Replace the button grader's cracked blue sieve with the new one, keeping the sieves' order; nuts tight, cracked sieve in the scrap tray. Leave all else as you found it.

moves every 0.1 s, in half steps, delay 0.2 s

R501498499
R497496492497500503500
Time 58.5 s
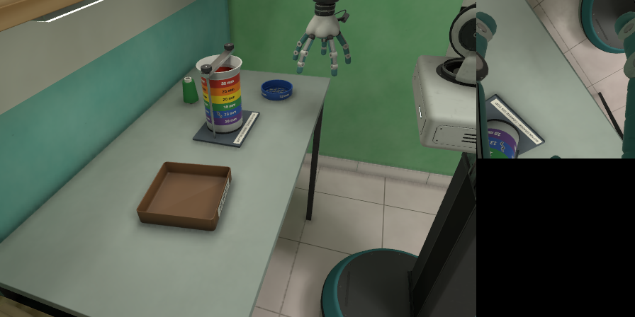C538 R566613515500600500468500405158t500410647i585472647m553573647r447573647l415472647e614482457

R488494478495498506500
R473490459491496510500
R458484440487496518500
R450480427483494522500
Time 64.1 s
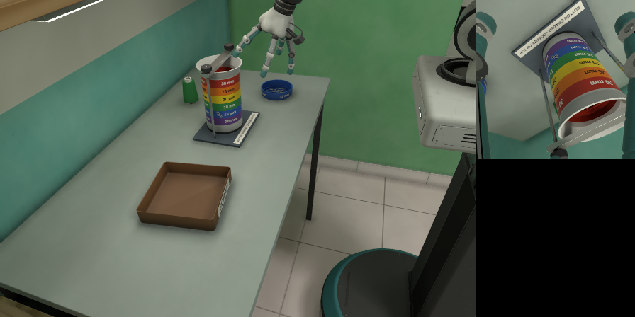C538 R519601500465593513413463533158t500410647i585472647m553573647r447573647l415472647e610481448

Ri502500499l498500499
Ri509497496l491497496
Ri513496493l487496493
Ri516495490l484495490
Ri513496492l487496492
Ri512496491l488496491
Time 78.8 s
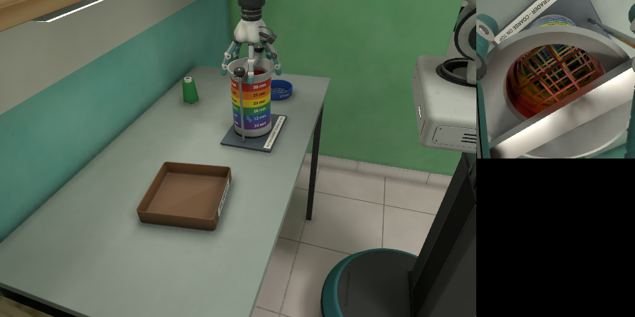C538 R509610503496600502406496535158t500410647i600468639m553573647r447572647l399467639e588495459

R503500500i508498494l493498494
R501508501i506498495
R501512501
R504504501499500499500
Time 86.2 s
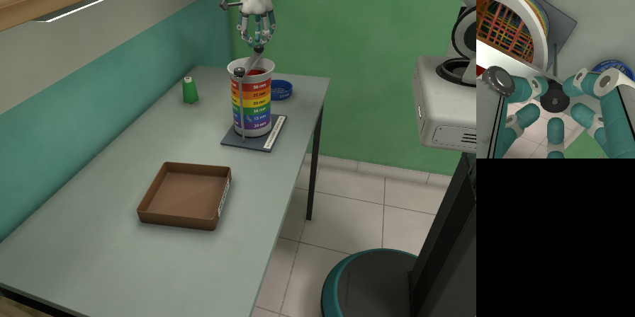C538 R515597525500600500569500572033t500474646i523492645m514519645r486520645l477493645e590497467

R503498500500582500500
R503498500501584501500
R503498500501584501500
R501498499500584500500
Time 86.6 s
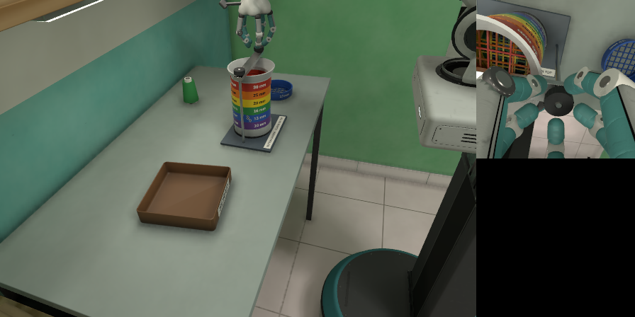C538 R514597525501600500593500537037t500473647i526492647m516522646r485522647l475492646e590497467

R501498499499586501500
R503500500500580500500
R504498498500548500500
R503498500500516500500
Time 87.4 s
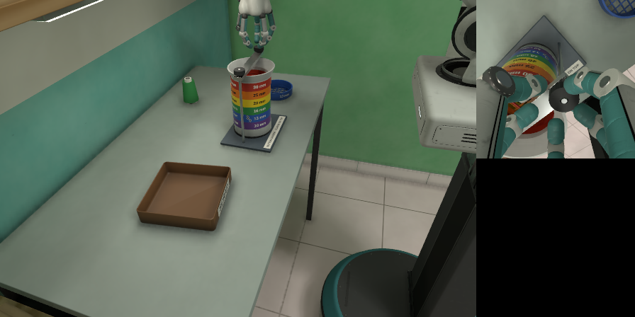C538 R514597525500600500589500454037t500473647i526492647m516522646r485522646l475492646e590497467

R516500501m501501500
R517506502r499501500
R511512502
R506516500
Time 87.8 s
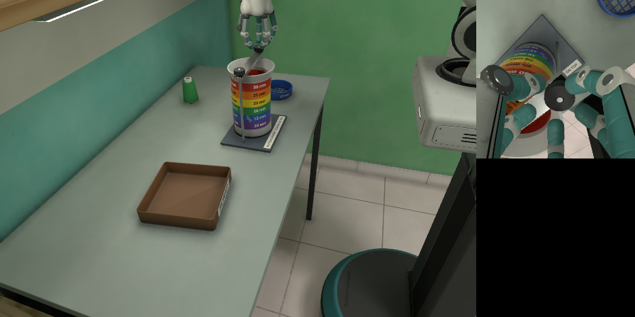C538 R516598525500600500589500454040t500471647i527492646m517523646r484523647l473491646e591496467

R503516500
R503510500
R503502500
hold
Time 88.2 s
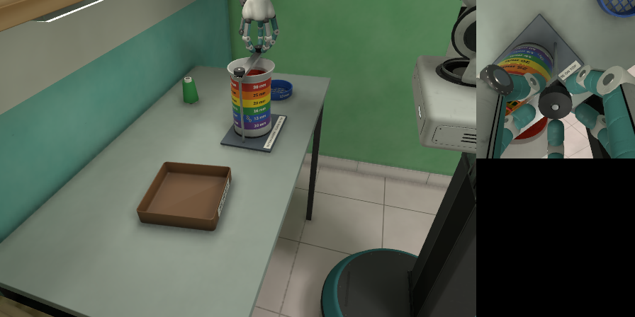C538 R517601525500600500589500454041t500471647i527491646m517523646r483523647l472491646e590497468

hold
Rt500504500i498500500m498497500r502497500l503501500
Rt500506500i494501500m497496500r503496500l504502500
R501498499500498500500i496501500r503496500
Rt500506500i496501500m497496500r503496500l504501500
R503498500500496500500t500501499i496501500m497496500r503496500l504501500
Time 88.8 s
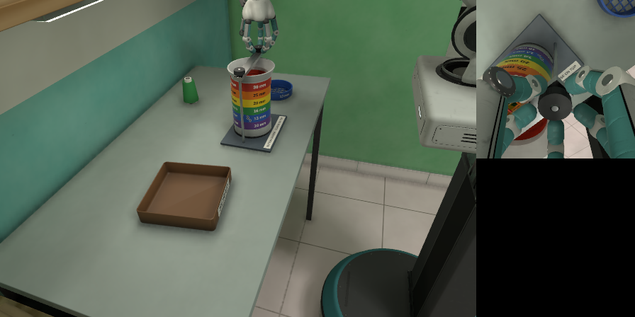C538 R517601525500600500589500454036t500475647i526492646m515521647r485521647l474492646e590497468

R503498500500488500500t500500499i496501500l504501500
R503498500500462500500t500505498i497501499m498497498r502497498l503501499
R503498500500436500500t500511496i491503495m494492495r506491494l509503495
R501498499500426500500t500516493i484505491m491485490r510486490l516506490
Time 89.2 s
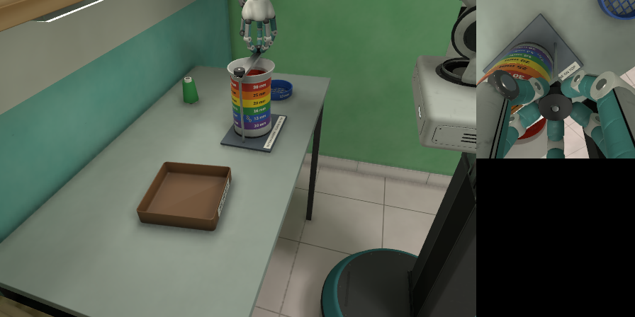C538 R517601525500600500593500462029t500476647i521493647m512518647r487518647l479493647e590497468

R503498500500428500500t500516492i483503490m492482489r512486490l516508490
R503496500499454501500t500514493m494481490l515509491
Ri484501491l514509491
Rt500513493i486501492m496483491r510489492l512508492
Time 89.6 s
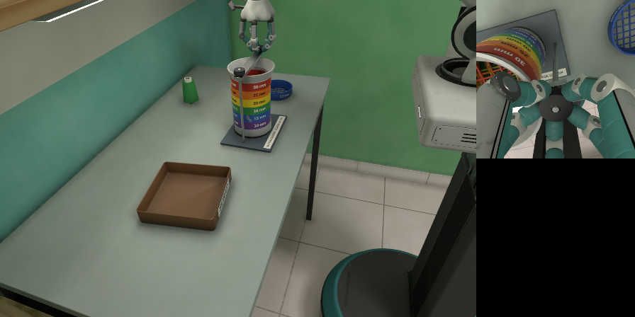C538 R516602525500600500599500512025t500479646i520495645m509518646r487516646l481492645e590497468

Rt500514493i484502491m494482490r511487491l514509491
hold
R503496500m494482490
Rm494481490
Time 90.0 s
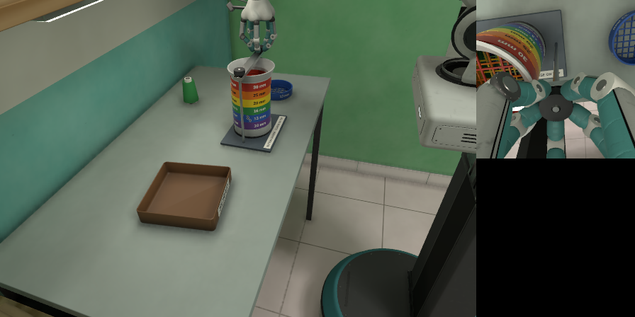C538 R516601525500600499599500515025t500479646i520494645m511518646r489516645l481493645e590497468

hold
R503494500
hold
hold
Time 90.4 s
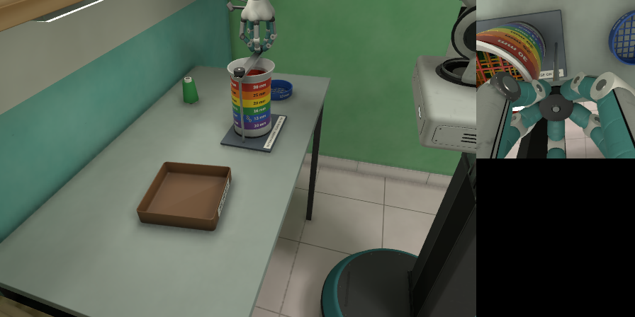C538 R516601525500600499599500515025t500479647i520494645m511517646r489516645l481493645e590497468

R504494501501456501500
R504494501501414501500i483502491m494481489r509486491l513508492
R503494500500398500500
R501494501500398500500
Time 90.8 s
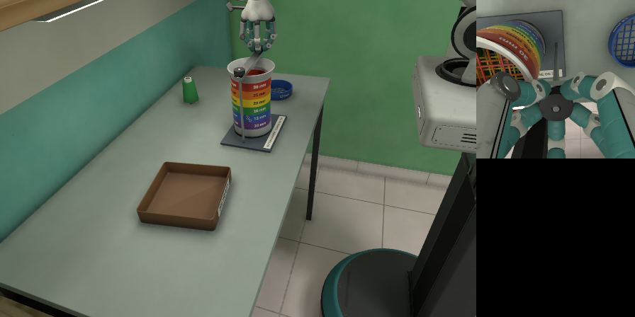C538 R517601525500600500596500527025t500479647i520493645m512517646r489516645l481494645e590497468

R501494501500398500500
R503494500500398500500
R503494500500396500500
R501494499500396500500t500515492r507486492
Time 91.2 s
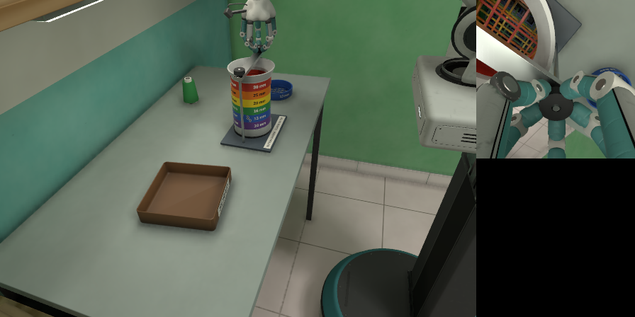C538 R517601525500600500550500586025t500479647i520493645m512517646r490516645l481494645e590497468

R501494499500398500500
R501494499500398500500
R503494497500398500500
R503494497500398500500
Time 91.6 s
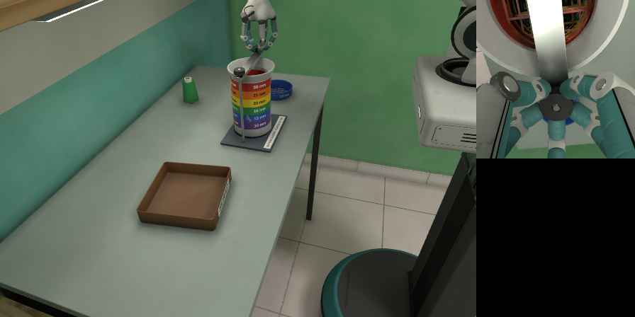C538 R517601525500600500475500597025t500479647i520493645m512517646r490516645l481494645e590497468

R503494497500398500500i483504491m494481489r507485491l512506493
R503494497500398500500
R503494497500398500500
R506494497500396500500
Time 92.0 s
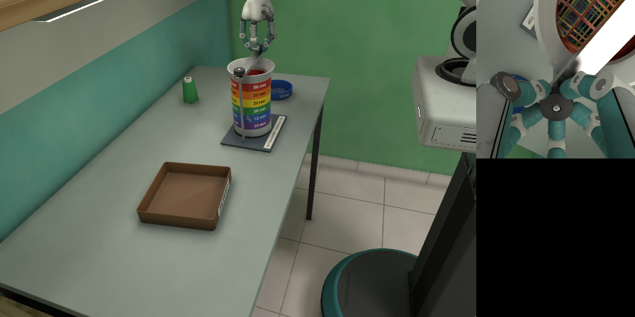C538 R516601526500600500415500552025t500479647i520493645m512517646r490516646l481494645e590497468

R506494497501396501500
R506494497500398500500
R506494497500398500500
R504496498500398500500
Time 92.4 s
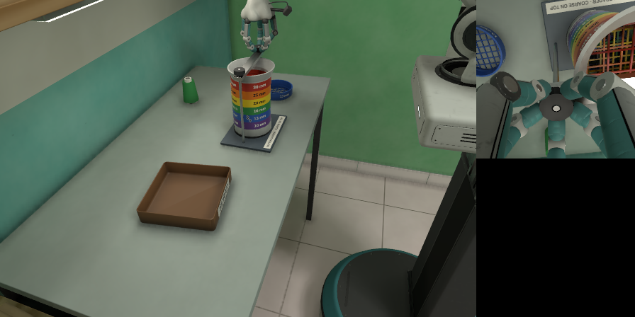C538 R516601525500600500405500468025t500479647i520493645m512517646r489516646l481494645e590497468

R506494497500398500500
R507494498500398500500
R506494500500398500500
R506494500500398500500m494480489r506485492
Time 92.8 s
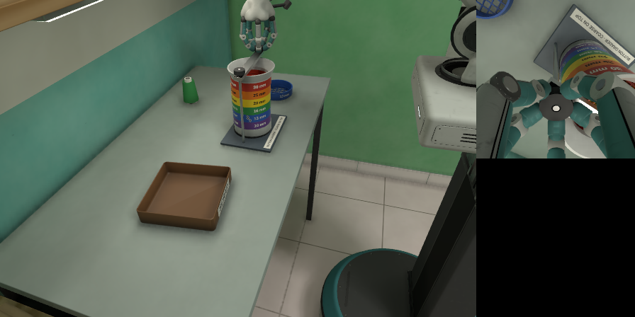C538 R516601525500600500446500416025t500479647i520493645m512517646r489516646l481494645e590497468

R506494500500398500500
R506494500500398500500
R506494500500398500500
R506494500501428501500
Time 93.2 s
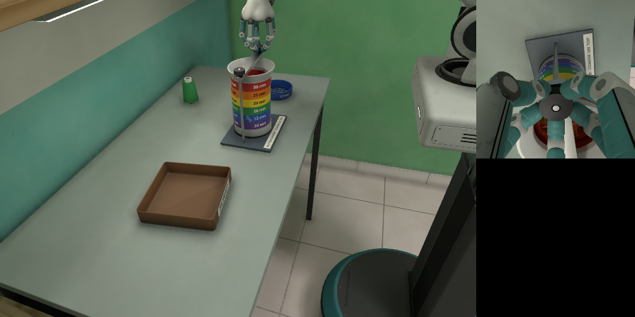C538 R516601525500600500520500402025t500479647i520493645m512517646r489516646l481494645e590497468

R504494501500470500500
R504494501500494500500
hold
R503498500500500500500
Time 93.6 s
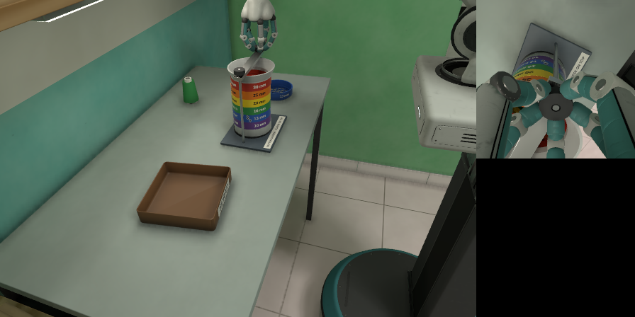C538 R516601525500600500566500425025t500479647i520493645m512517646r489516646l481493645e590497468

hold
hold
hold
hold
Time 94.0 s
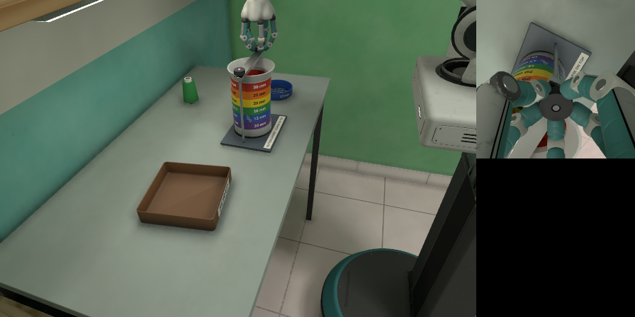C538 R516601525500600500566500425025t500479647i520493645m512517646r489516646l481493645e590497468

R504496501500502500500t500508496i491502495m496490495r503493496l506503497
R504494501500504500500t500499500i499500500m500499500r500499500l501500500
R506494503500508500500i501500500m501500500r499500500l499500500
R506496503500518500500m501500500r500501500
R506496503500552500500t500500499i501500499m501500499r500500499l500500499
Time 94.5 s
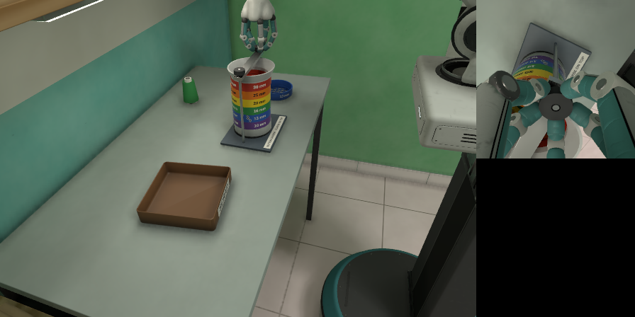C538 R516601525500600500565500424027t500477647i521493646m512518647r488517646l480493646e590497468

R504498501500586500500t500499499m501501499r500500499l500500499
R503498500500602500500t500495499i505498500m503504499r497503499l497498499
R503498500500606500500t500494500i506498501m504505501r495505500l494497500
R503498500500606500500r494505500l493497500
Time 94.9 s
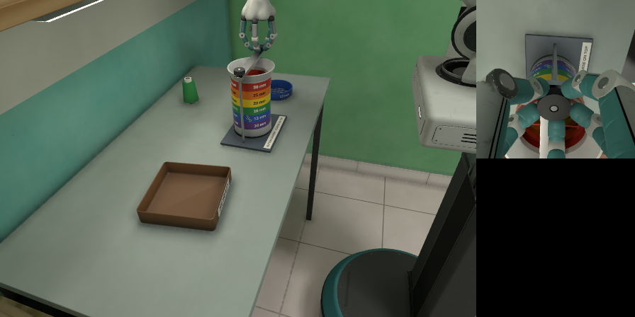C538 R517601525500600500514500401032t500475646i523492645m514519645r487520646l477493646e590497468

R503498500500606500500m502503501r497503500l496499501
R501498499500606500500r499501500l499500501
R501498499500604500500
R503498500500604500500
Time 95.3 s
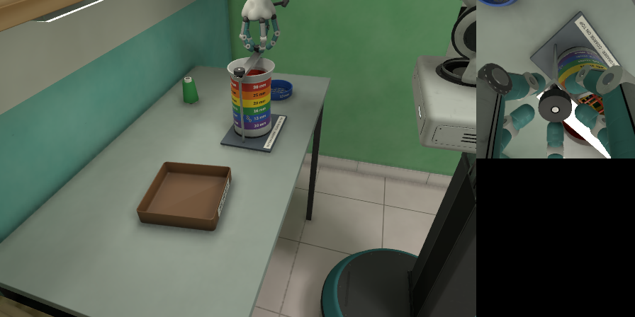C538 R517601525500600500438500421043t500470646i527491646m517523647r482524646l471490646e591497468

R503498500500606500500
R503498500500606500500
R501498499500604500500
R501498499500604500500
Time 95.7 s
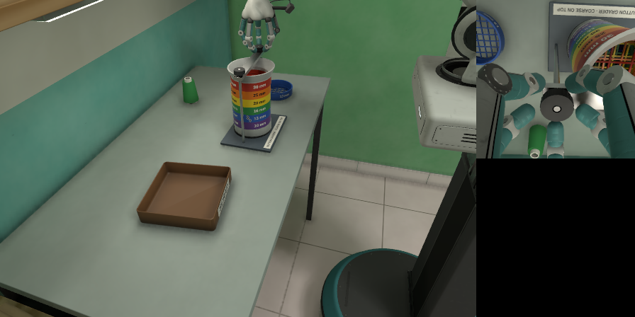C538 R517601525500600500401500489043t500470646i527491646m517524647r482524646l472490647e590497468

R503498500500606500500
R503500500500606500500
R503500500501606501500
R503498500501604501500
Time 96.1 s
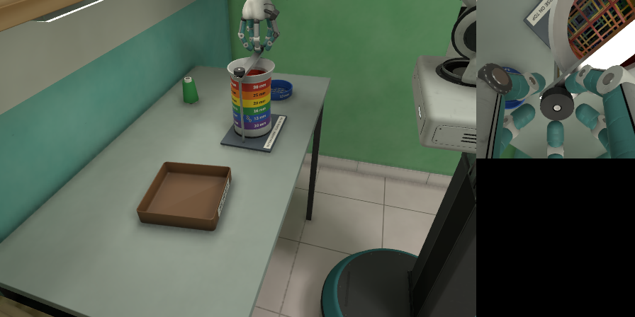C538 R517601525500600500417500555043t500470646i527491646m517524647r482524646l472490647e590497468

R503496500499604501500
R503498500499606501500
R503498500500606500500
R501498499500604500500
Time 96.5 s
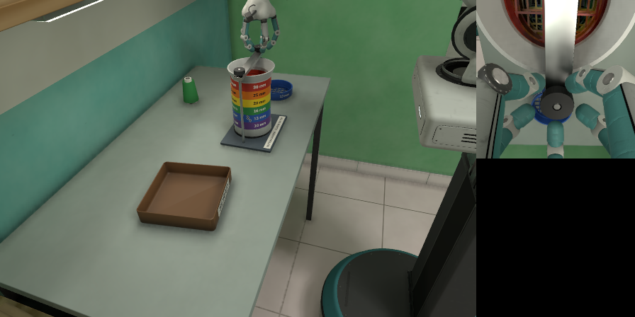C538 R517601525500600500481500598043t500470646i527491646m517524647r482524646l472490647e591497468

R501498499500604500500
R503498500500606500500
R503498500500606500500
R503498500500606500500
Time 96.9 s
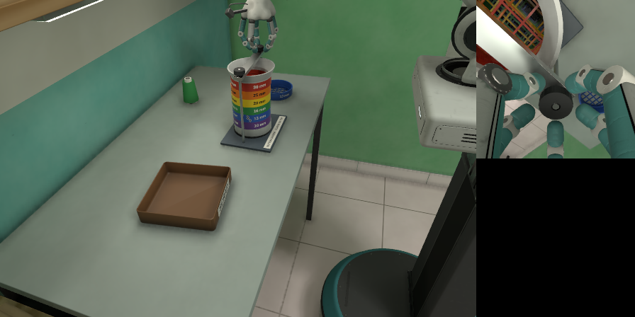C538 R517601525500600500557500583043t500470646i527491646m517524647r482524646l472490647e590497468

R503498500500606500500
R503498500500604500500
R503498500500604500500
R501498499500604500500
